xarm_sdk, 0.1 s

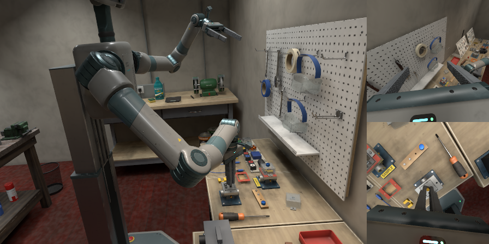R 524 -103 89, 0 0 -100, -73 -68 0, 10. L 624 314 693, 63 -63 -46, -71 -71 0, 128. Base. Camera 364 -1041 700, -3 95 -32, 100 0 -9
right.set_servo_cartesian([523.8, -103.4, 88.8, 179.8, 0.1, -47.3])
right.set_gripper_position(67)
left.set_servo_cartesian([624.3, 314.0, 692.8, 179.8, -62.8, -44.7])
left.set_gripper_position(850)
base.move(0.0, 0.0, 0.0)

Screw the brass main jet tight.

right.set_servo_cartesian([524.0, -103.1, 88.9, 179.7, 0.1, -47.2])
right.set_gripper_position(154)
left.set_servo_cartesian([624.1, 313.8, 693.0, 180.1, -62.7, -44.9])
base.move(-0.1, -0.1, 0.0)
